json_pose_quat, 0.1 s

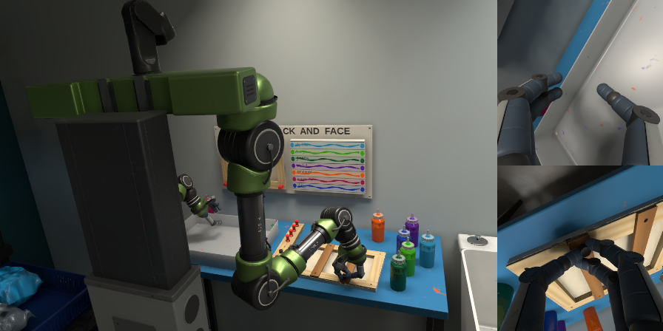R 401 -382 37, 27 20 -94, 24 93 27, 0, tips 0 -6 141, 12 16 148, -12 -2 142. L 641 223 87, 72 -26 -64, -68 -44 -59, 46, tips 0 32 145, 12 -31 147, -12 -31 147. Base. Camera -713 -571 805, 87 40 -30, 39 -92 -10
{"right": {"position": [0.401, -0.382, 0.037], "rotation": [0.122, 0.140, 0.975, 0.118], "gripper": 0.000, "thumb": [0.000, -0.006, 0.141], "index": [0.012, 0.016, 0.148], "middle": [-0.012, -0.002, 0.142]}, "left": {"position": [0.641, 0.223, 0.087], "rotation": [0.108, -0.743, 0.520, -0.409], "gripper": 0.046, "thumb": [0.000, 0.032, 0.145], "index": [0.012, -0.031, 0.147], "middle": [-0.012, -0.031, 0.147]}, "base": [0.000, 0.000, 0.000]}

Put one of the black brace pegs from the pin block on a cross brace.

{"right": {"position": [0.401, -0.381, 0.035], "rotation": [0.120, 0.140, 0.976, 0.118], "thumb": [0.000, 0.013, 0.131], "index": [0.012, -0.013, 0.135], "middle": [-0.012, -0.011, 0.137]}, "left": {"index": [0.012, -0.031, 0.146], "middle": [-0.012, -0.031, 0.146]}}
